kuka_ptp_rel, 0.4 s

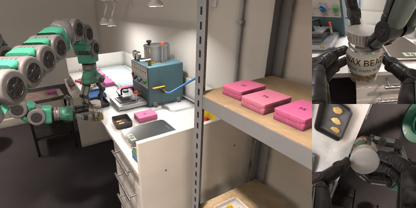R joints -22 26 -4 -1 2 36 -158, 741 162 136, 0 0 -100, -99 -15 0, 45, tips 0 -31 145, 12 30 146, -12 31 146. L joints 14 18 2 33 138 28 -97, 735 165 85, 89 -43 -14, -44 -90 0, 56, tips 0 37 145, 12 -35 146, -12 -36 146. Camera 191 -751 542, 67 64 -39, 68 -73 -4

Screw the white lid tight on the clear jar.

R: GRIP(30.0)
R: SET_index({index_x 0.0, index_y -1.8, index_z -0.4})
R: SET_middle({middle_x 0.0, middle_y -1.9, middle_z -0.3})
L: GRIP(41.3)
